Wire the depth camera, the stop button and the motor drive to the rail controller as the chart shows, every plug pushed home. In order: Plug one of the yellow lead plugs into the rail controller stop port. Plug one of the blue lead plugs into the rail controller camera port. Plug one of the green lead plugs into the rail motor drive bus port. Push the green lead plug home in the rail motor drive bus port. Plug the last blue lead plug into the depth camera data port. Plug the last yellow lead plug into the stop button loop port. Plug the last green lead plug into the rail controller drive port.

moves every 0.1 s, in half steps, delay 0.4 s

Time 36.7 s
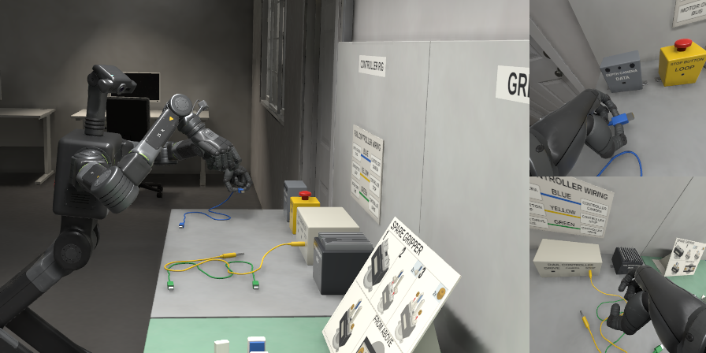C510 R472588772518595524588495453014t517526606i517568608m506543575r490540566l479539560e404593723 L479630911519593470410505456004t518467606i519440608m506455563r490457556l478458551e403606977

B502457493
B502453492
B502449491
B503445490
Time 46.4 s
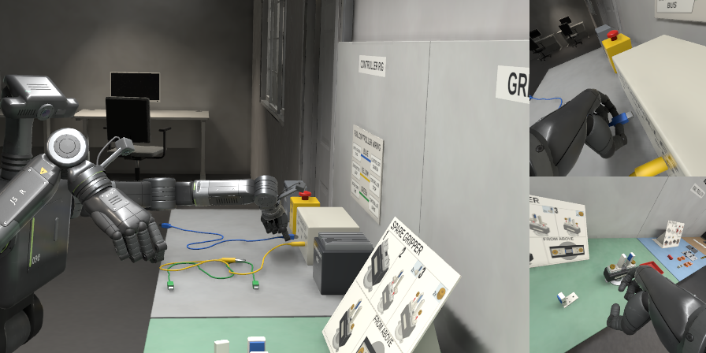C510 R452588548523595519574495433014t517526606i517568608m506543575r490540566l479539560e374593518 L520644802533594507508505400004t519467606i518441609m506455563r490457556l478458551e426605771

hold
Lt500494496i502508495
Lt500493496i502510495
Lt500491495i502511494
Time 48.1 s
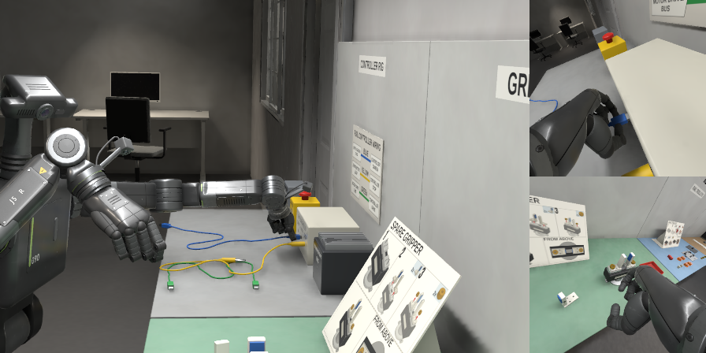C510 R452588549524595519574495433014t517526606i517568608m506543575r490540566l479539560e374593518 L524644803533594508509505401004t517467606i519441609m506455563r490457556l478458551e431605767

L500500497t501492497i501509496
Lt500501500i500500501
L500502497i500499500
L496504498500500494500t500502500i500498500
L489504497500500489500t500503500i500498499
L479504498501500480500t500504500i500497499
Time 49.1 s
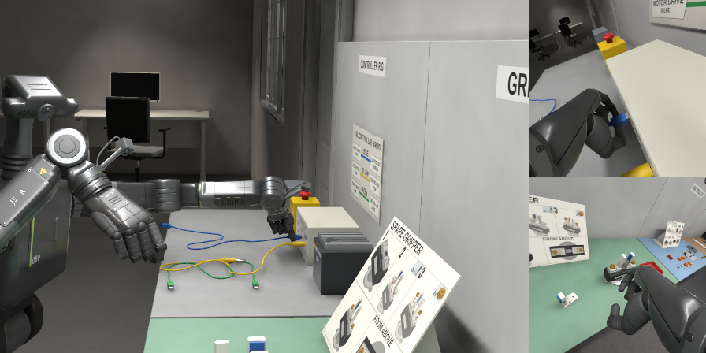C510 R452588548523595519574495433014t517526606i517568608m506543575r490540566l479539560e374593518 L523644802538592508508505400008t517470606i518438609m506455563r490457556l478458551e426606771

L494502500499500496500i500501500m500500505r500500504l500500503
Lr500500502l500500502
Lm500500502r500500502
L499500499r500500502
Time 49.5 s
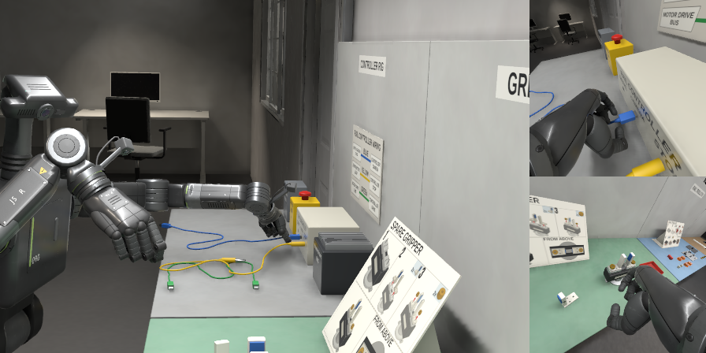C510 R452588549524595519574495433014t517526606i517568608m506543575r490540566l479539560e374593518 L520644802551586510510505401013t517472606i518433608m506456569r490459562l479460556e418606777

Ll500500501
Lt500495500i500505500r500501501
L497500500l501501501
L494500500i501505500
Li501505500
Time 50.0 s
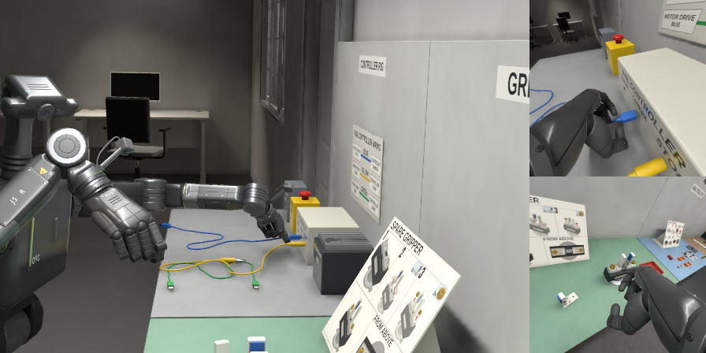C510 R452588549523595519574495433014t517526606i517568608m506543575r490540566l479539560e374593518 L519644802551585509510504401013t517472606i517434608m506456574r490459565l478460559e418606777

L497500500t500499500i501505500
L501500501t500498500i500505500
L504500502t500497500i500505500
L508500500t500497500i500505500
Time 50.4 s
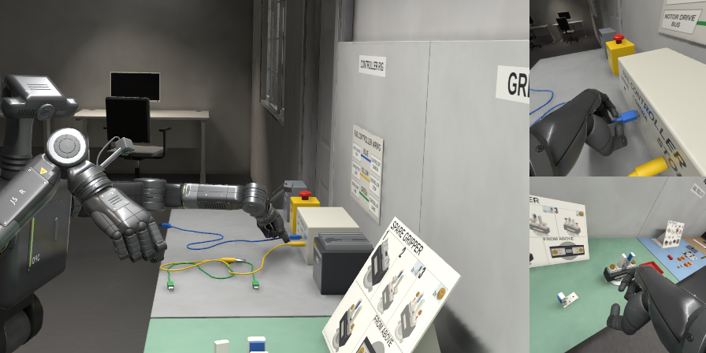C510 R452588549523595519574495433014t517526606i517568608m506543575r490540566l479539560e374593518 L519644802551585509510504401005t517468606i518439608m506456574r490460566l479461559e418606777

L514502498t500497500i500503500
L520502492t500499500i500499500e520496487
L526500490t501497498i501505497m500500499r500500499
L529498490t502493496i502510495m500500497r500500497l500500498
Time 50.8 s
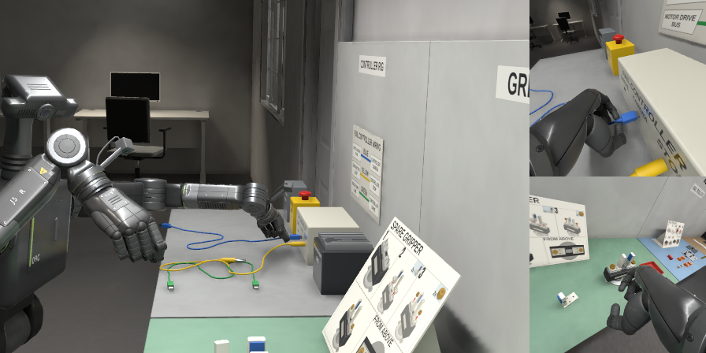C510 R452588549524595519574495433014t517526606i517568608m506543575r490540566l479539560e374593518 L520644802551585509510504401000t517465606i519445608m506456574r490460566l479461559e418606777

L526502490t502490494i503513493
Lm500500497r500500497l501500497
L514502492m500500497r500500497l501499497
L503502497m500500497r500500497
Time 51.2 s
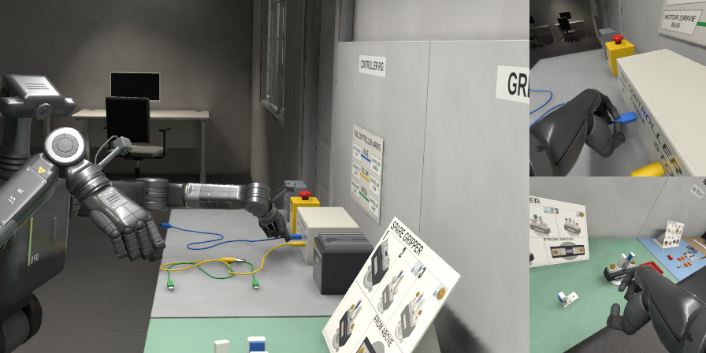C510 R452588549524595519574495433014t517526606i517568608m506543575r490540566l479539560e374593518 L521644803551586510511505401000t517463605i519445607m506456573r490460565l479461559e421606775

L496502498m500500497r500500497l500500498
L492502500m500500497r500500497l500500498
L492500497
L494500497m500500497r500499498l500499498
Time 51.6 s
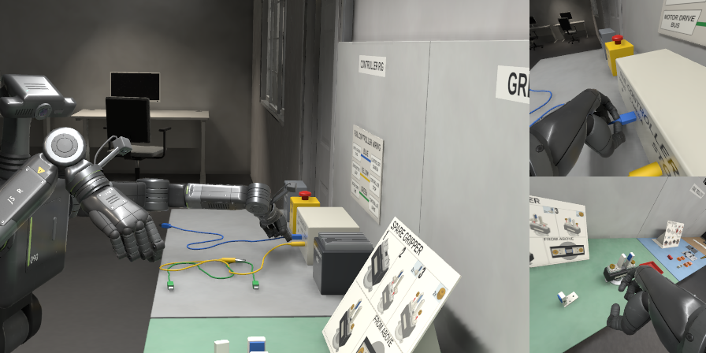C510 R452588549524595519574495433014t517526606i517568608m506543575r490540566l479539560e374593518 L521644803551585510511505401000t517463605i519446607m507456569r490460561l479460555e421606775

L502500496
L509500495
L513500493t501491496i502510495m500499498r499499499l500499499
L514500495t501490495i502511494
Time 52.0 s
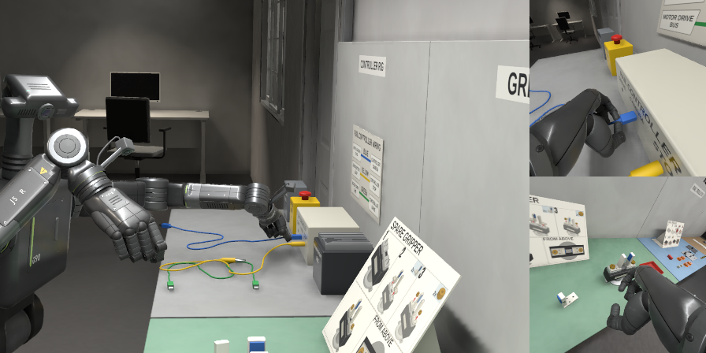C510 R452588548523595519574495433014t517526606i517568608m506543575r490540566l479539560e373593518 L521644802551585509510504401000t518463605i519447607m507456566r491460558l479460553e419605776

L510500496l500499499
L500500497r500499499
L497500497i502512493
L497500497
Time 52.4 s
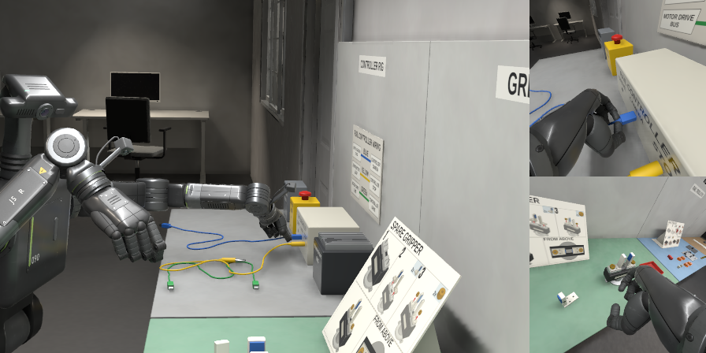C510 R452588549524595519574495433014t517526606i517568608m506543575r490540566l479539560e374593518 L521644803551586509511504401000t518463605i519447607m507455563r490459557l478459552e420606775

hold
hold
Lr500499500
Lt501494497i501506496m500500502r500500501l500501501
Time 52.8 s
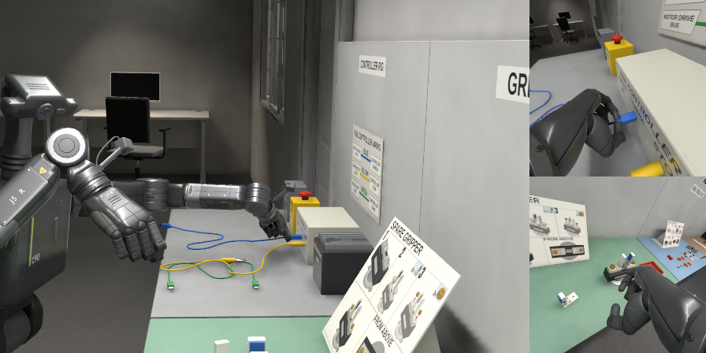C510 R452588549524595519574495433014t517526606i517568608m506543575r490540566l479539560e373593518 L521644802551585509510504401000t518463606i519447608m507455563r490458556l478458551e420606776

Lt500503501i499494499m500501504r500501506l500501503
Lt500508500i499487500m500503508l500501505
Lt499511501i498486500m499501509l500501504
Lt500511501r500500502
Lt500505500i500497500m500499504r500500502l500500502
Lt500501500r500500502
Lt500499500i500501500r500500502l501500502
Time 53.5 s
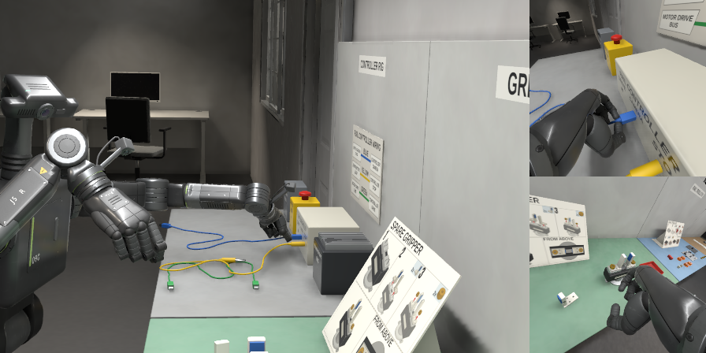C510 R452588548523595519574495433014t517526606i517568608m506543575r490540566l479539560e374593518 L521644802551585509510504401005t517468606i518438607m507457569r490459562l478460555e420606776

L494494500r500500502
L489484500
L476468498r500501501l500500501
L462456494
L448450491501506501500l500501501
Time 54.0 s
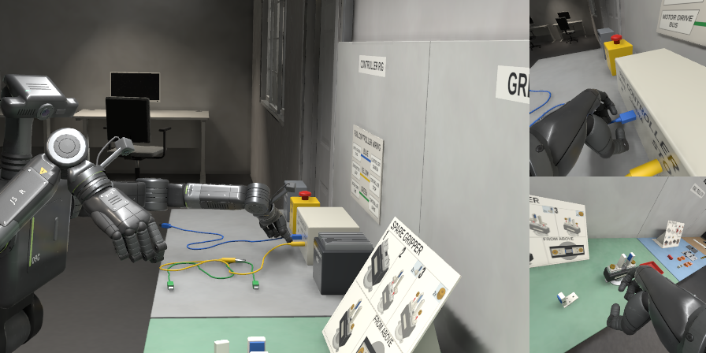C510 R452588548523595519574495433014t517526606i517568608m506543575r490540566l479539560e374593518 L521644802551585509510504401015t517474606i517432607m506456574r490459565l478460558e419606776

L443452482501512501500
L450460475500522503500
L460470466500530503500
L472480461500538506500
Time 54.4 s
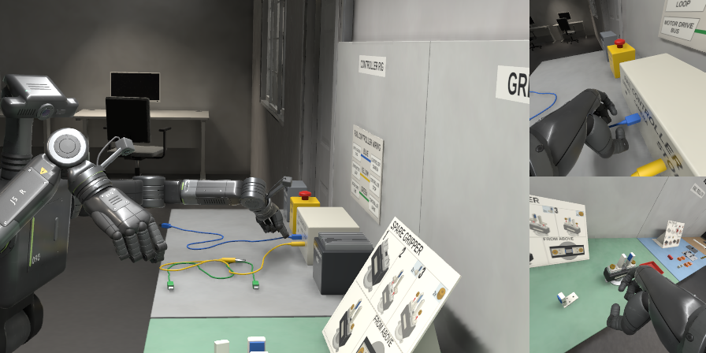C510 R452588548523595519574495433014t517526606i517568608m506543575r490540566l479539560e374593518 L516638801551585509510505401014t517474606i517433608m507456574r490460566l478460559e413603780

L482488457500542506500
L485492457500544506500
L486496456501544504500
L486502456501544504500
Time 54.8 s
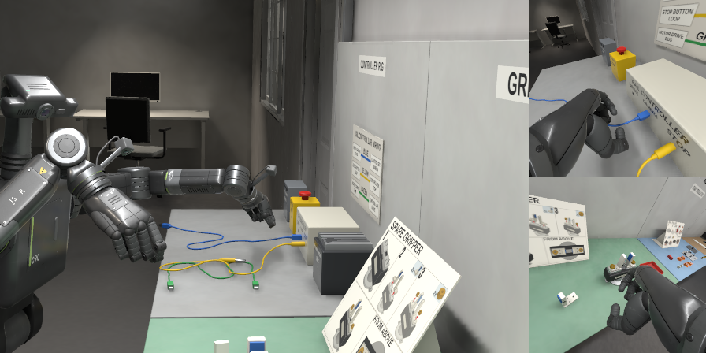C510 R452588549524595519574495433014t517526606i517568608m506543575r490540566l479539560e374593518 L507630796551586502494506400014t517474606i517433608m507456574r490460566l478461560e403598785

L486506456501544504500
L488508460501540504500
L489508464501536504500
L491508473500526503500
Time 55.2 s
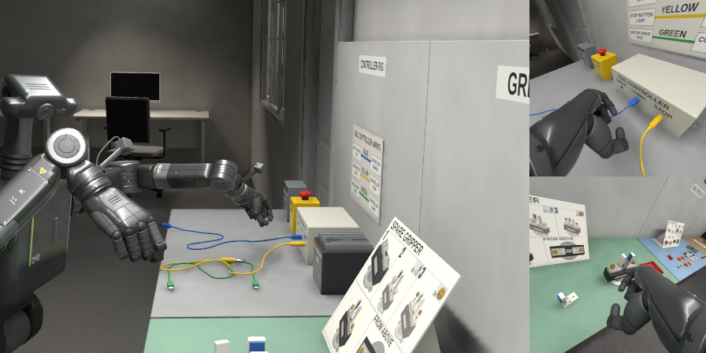C510 R452588549524595519574495433014t517526606i517568608m506543575r490540566l479539560e374593518 L504629787546588489466506406014t517474606i517433608m507456574r490460566l478461560e396595788

L494506481501518501500
L496504490
L499502496500504500500
hold
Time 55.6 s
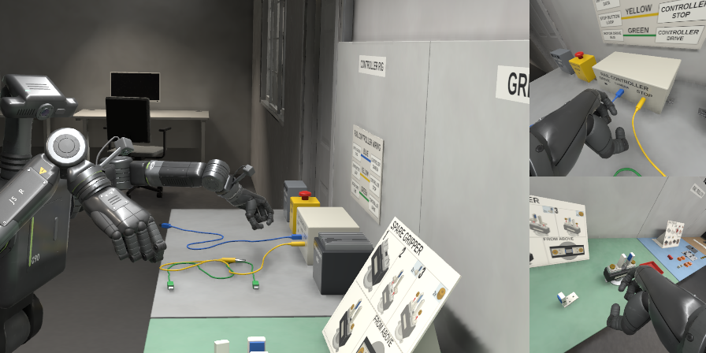C510 R452588549524595519574495433014t517526606i517568608m506543575r490540566l479539560e374593518 L502630779539589478443505418014t517474606i517433608m507456574r490460566l478461560e391593789

hold
hold
hold
B501495500
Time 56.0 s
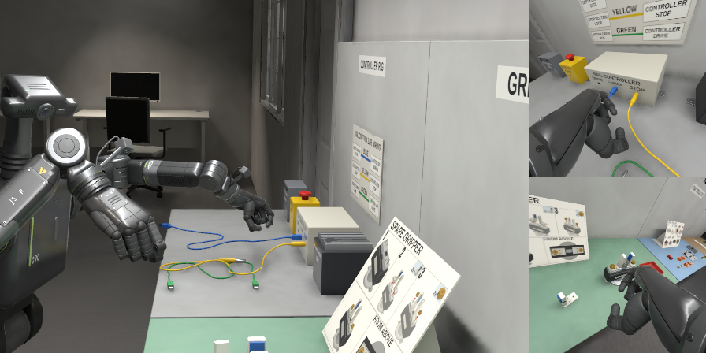C510 R452588549524595519574495433014t517526606i517568608m506543575r490540566l479539560e374593518 L501631778538590476438505421014t517474606i517433608m507456574r490460566l478461560e391592789

B504483500
B508468501
B512457501
B513453501
B511459500
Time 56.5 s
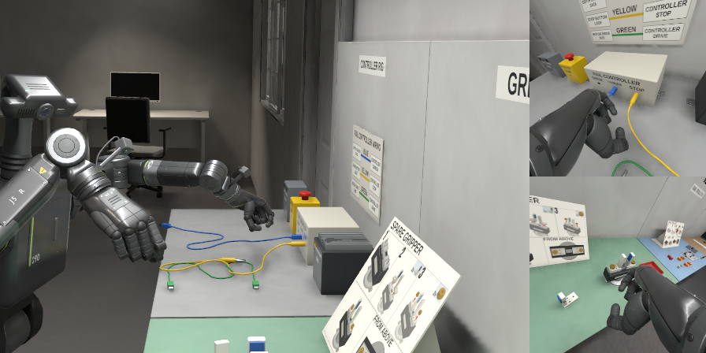C510 R452587548524595519574495433014t517526606i517568608m506543575r490540566l479539560e374593515 L501631777538589476438505421014t517474606i517433608m507456574r490460566l478461560e391592786

B507474500
hold
hold
hold
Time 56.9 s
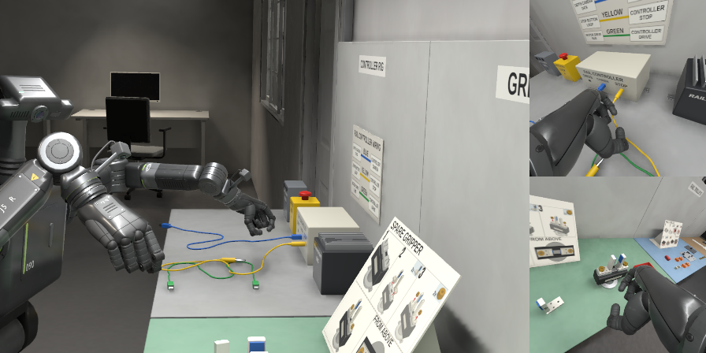C510 R454588529523595520574496433014t517526606i517568608m506543575r490540566l479539560e376593497 L503630758538590477438505421014t517474606i517433608m507456574r490460566l478461560e392592768

hold
hold
hold
hold
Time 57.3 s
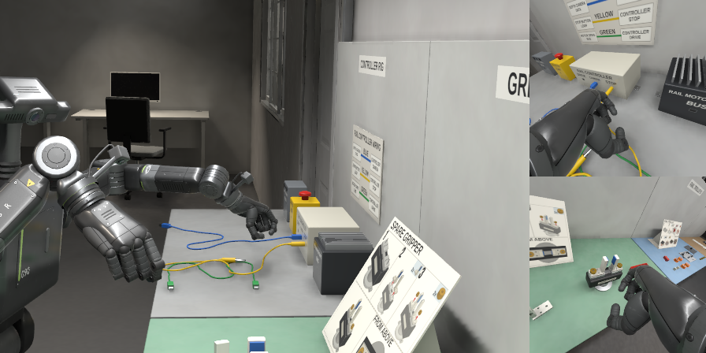C510 R455587526524595519574495433014t517526606i517568608m506543575r490540566l479539560e377593495 L503631756538590476439505421014t517474606i517433608m507456574r490460566l478461560e392592766

hold
L497502497500504500500
L498502491500508500500
L495500483501514501500
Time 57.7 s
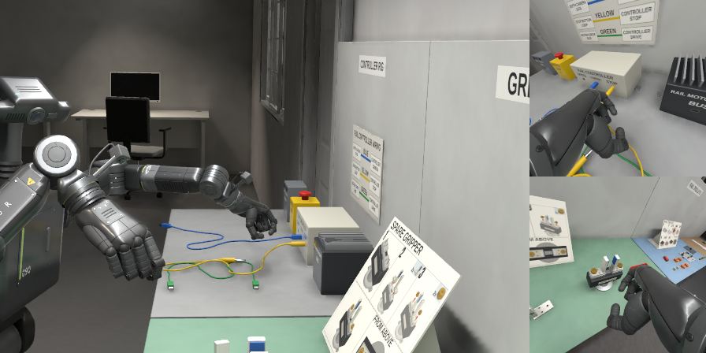C510 R455588525524595519574495433014t517526606i517568608m506543575r490540566l479539560e376593495 L503630754538590476439505421014t517474606i517433608m507456574r490460566l478461560e393592766

L492500477503520503500
L490500471504530502500
L487502465503536503500
L488506460503538503500
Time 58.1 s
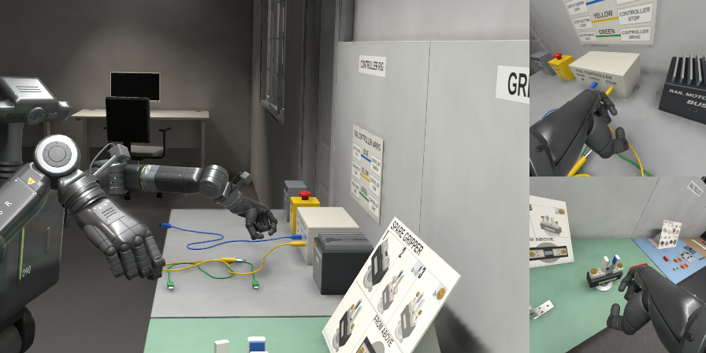C510 R455588526524595519574495433014t517526606i517568608m506543575r490540566l479539560e376593495 L503631754537590475436505423014t517474606i517433608m507456574r490460566l478461560e392592766

L488510457503540503500
L488518457504540502500
L488526457504540502500
L488532457504540502500
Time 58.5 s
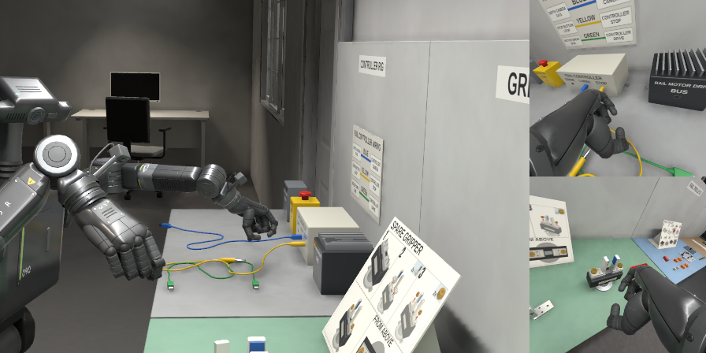C510 R455588526524595519574495433014t517526606i517568608m506543575r490540566l479539560e376593495 L501631748530591470422505438014t517474606i517433608m507456574r490460566l478461560e390591766

L488534460504538502500
L490532466504534502500
L491526473501528501500
L494520479501520501500
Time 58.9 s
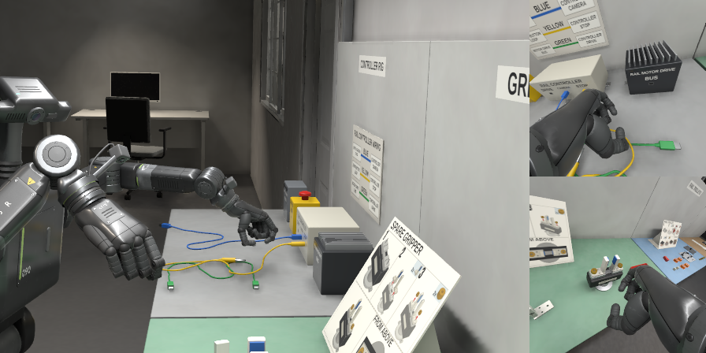C510 R455588526524595519574495433014t517526606i517568608m506543575r490540566l479539560e376593495 L498634739520592466408505460014t517474606i517433608m507456574r490460566l478461560e390591766

L495514486501512501500
L498508491
L499504496500502500500
hold
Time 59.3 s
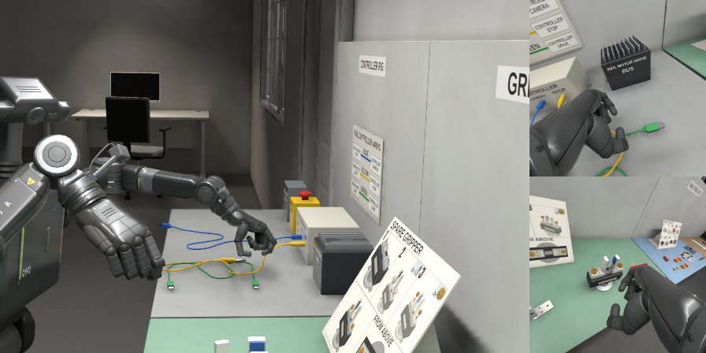C510 R455588526524595519574495433014t517526606i517568608m506543575r490540566l479539560e376593495 L496640733512593465402505481014t517474606i517433608m507456574r490460566l478461560e391591766

hold
hold
hold
hold
L500502500
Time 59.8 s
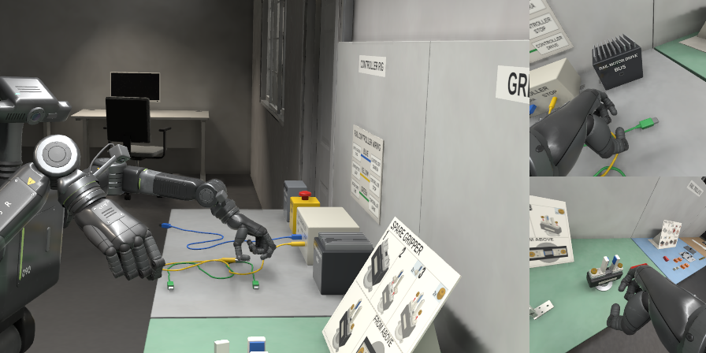C510 R455588526524595519574495433014t517526606i517568608m506543575r490540566l479539560e376593495 L496641732510593465401505485014t517474606i517433608m507456574r490460566l478461560e391592766

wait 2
L500508489500502500500
L501516477500504500500
L500528456500506500500
L501538445500508500500
L502546443500508500500
L502546455500506500500
L500542473
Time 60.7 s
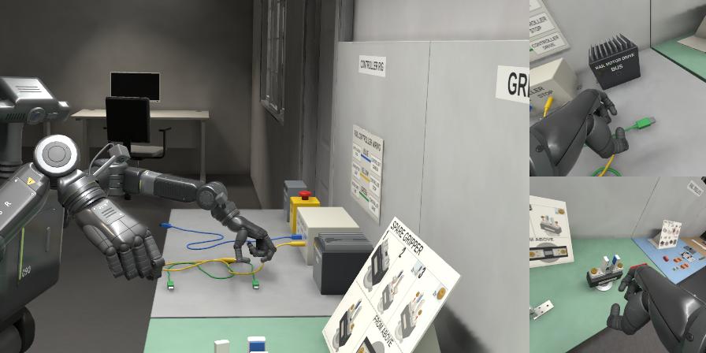C510 R455588526524595519574495433014t517526606i517568608m506543575r490540566l479539560e376593495 L496643728509593465401505487014t517474606i517433608m507456574r490460566l478461560e393593766

L498536489
L499524499
L500514500
L500508500
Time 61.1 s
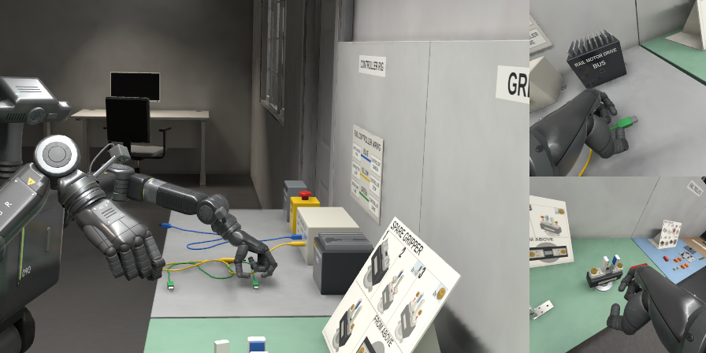C510 R455588526523595519574495433014t517526606i517568608m506543575r490540566l479539560e376593495 L496652719508593465400505491014t517474606i517433608m507456574r490460566l478461560e397596765

hold
hold
Lt500497500i500503500
Lt500495500i501505500
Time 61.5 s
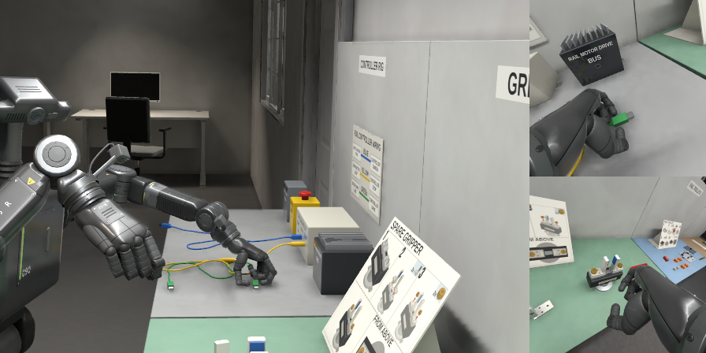C510 R454588526524595519574495433014t517526606i517568608m506543575r490540566l479539560e376593495 L496654719508593465401505491014t517474606i517433608m507456574r490460566l478461560e397596765

hold
Li501505500
Li500505500
Lt499498501i500505500
Li499500500
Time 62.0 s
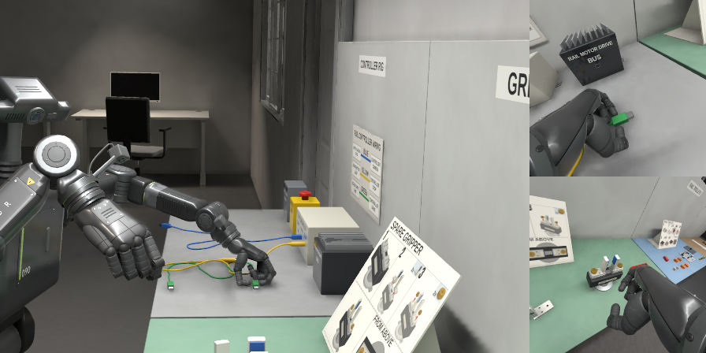C510 R454588526524595519574495433014t517526606i517568608m506543575r490540566l479539560e376593495 L496655719508593465401505491008t518470606i518437608m507456574r490460566l478461560e397596765

Lt500500499i501501499m500500499
Lt500498498i501504497m500500497r500500498l501499498
Lt500496498i501506497r500500497
Lm500500497r500500497l501499497
Lt500495499i501506498m500500497r500500497
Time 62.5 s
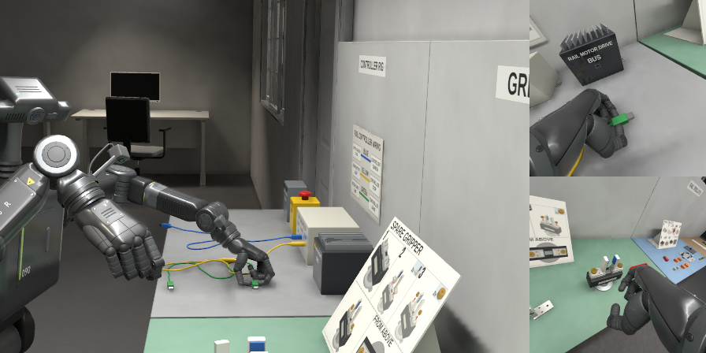C510 R454588525524595519574495433014t517526606i517568608m506543575r490540566l479539560e376593495 L496655719508593464401505491005t518468606i518440608m507456574r490460566l478461560e397596765

Lm500500497r500500497l500500498
Lm500500497r500500497l500500498
Lt500496498m500500497r500500497l500500498
hold
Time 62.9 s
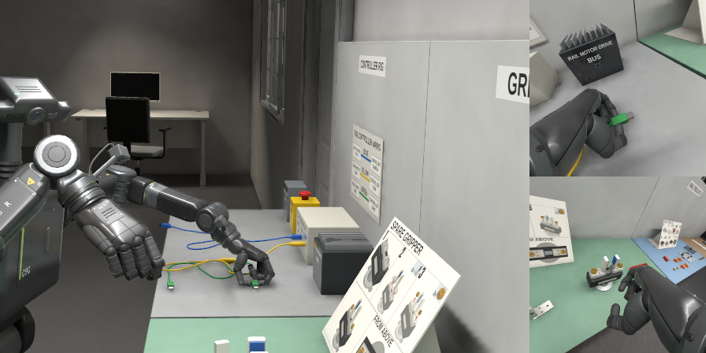C510 R454588526524595519574495433014t517526606i517568608m506543575r490540566l479539560e376593495 L496655719508593465401505491004t518467606i518440608m507456571r490460563l479460557e397596765

L500500500t500492496i501510495m500500497r500499498l500499498
L500494500t501488494i503513492l500499498
L501482499i503514492m500499498r500499498l500499498
L501466499t500491496i500511495m500499498l500499498
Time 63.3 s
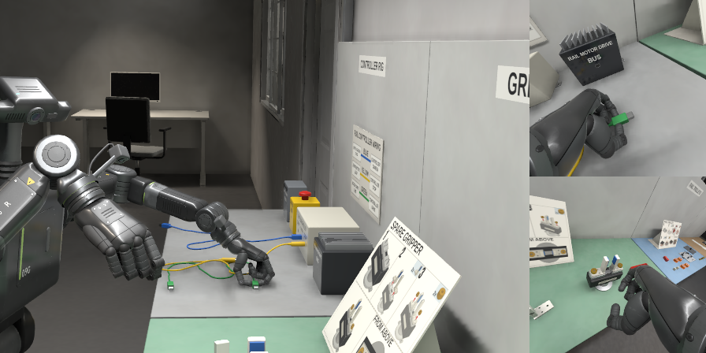C510 R454588526524595519574495433014t517526606i517568608m506543575r490540566l479539560e376593495 L496655719508593465401505491004t518467606i518440608m507456567r490460559l479460554e397596765

L501454499501494499500t501494497i494507496r499499498
L501450499501486499500
L504454499500476500500i500508496r499499499
L507466502501470501500r500498499
